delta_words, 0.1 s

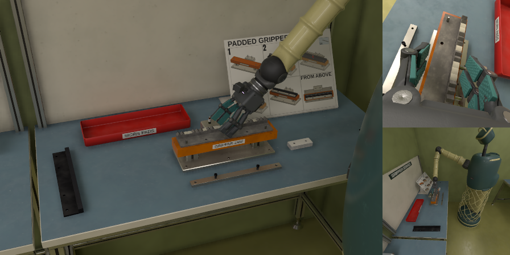R 94 815 1256, -67 71 -21, -30 0 95, 66. Camera 936, 0 55 84, 100 1 0

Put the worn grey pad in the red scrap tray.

R down 12 near 1 tipaway 0
